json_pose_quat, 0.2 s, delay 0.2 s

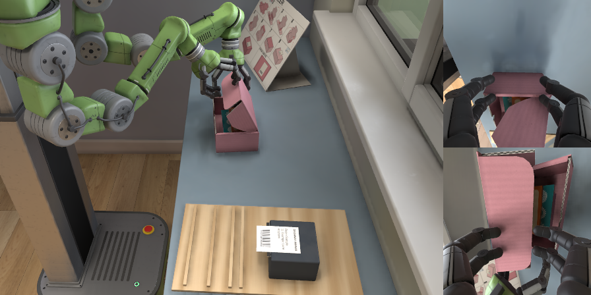R 467 184 904, 62 6 -78, -78 -7 -62, 47, tips 18 -31 130, 18 32 132, -18 32 132, -18 -31 130. L 475 292 824, 3 -29 -96, 100 9 0, 75, tips 18 45 147, 18 -46 146, -18 -46 146, -18 48 146. Base. Camera 492 -992 1623, -3 77 -64, 100 4 0
{"right": {"position": [0.467, 0.184, 0.904], "rotation": [0.243, -0.697, 0.637, -0.220], "gripper": 0.047, "thumb": [0.018, -0.031, 0.130], "index": [0.018, 0.032, 0.132], "middle": [-0.018, 0.032, 0.132], "ring": [-0.018, -0.031, 0.130]}, "left": {"position": [0.475, 0.292, 0.824], "rotation": [0.108, 0.666, 0.731, -0.098], "gripper": 0.075, "thumb": [0.018, 0.045, 0.147], "index": [0.018, -0.046, 0.146], "middle": [-0.018, -0.046, 0.146], "ring": [-0.018, 0.048, 0.146]}, "base": [0.000, 0.000, 0.000]}

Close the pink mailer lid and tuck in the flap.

{"right": {"position": [0.464, 0.184, 0.860], "rotation": [0.185, -0.715, 0.653, -0.167], "gripper": 0.046, "thumb": [0.018, -0.031, 0.131], "index": [0.018, 0.031, 0.131], "middle": [-0.018, 0.032, 0.131], "ring": [-0.018, -0.031, 0.131]}, "left": {"position": [0.473, 0.290, 0.810], "rotation": [0.098, 0.665, 0.734, -0.098], "thumb": [0.018, 0.046, 0.146], "middle": [-0.018, -0.040, 0.147], "ring": [-0.018, 0.040, 0.147]}}
